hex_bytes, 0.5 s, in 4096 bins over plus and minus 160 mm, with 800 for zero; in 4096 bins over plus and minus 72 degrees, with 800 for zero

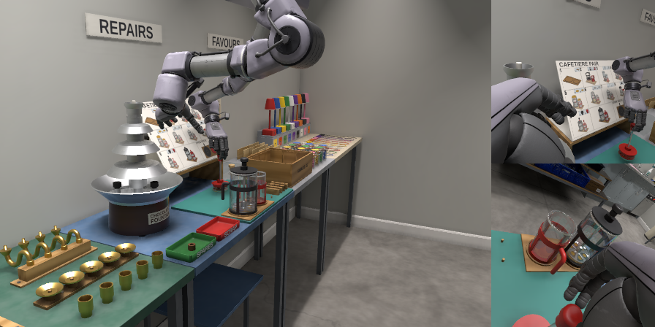R -98 344 1613, 1 100 1, 40 0 -92, 33, tips 15 23 124, 23 71 125, 5 71 125, -11 40 66, -27 38 59. L -165 152 1150, 38 68 63, 69 25 -68, 96, tips 15 10 124, 26 -103 125, 5 -104 125, -16 -104 121, -39 -101 104. Base. Camera 513, 0 23 97, 100 -1 0

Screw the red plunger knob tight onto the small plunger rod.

7FC7F57FD8057FB6A9A71800800800800800800800800800800800800800800800800800800800800800000800800800800800800800800800800800800800800800800800800
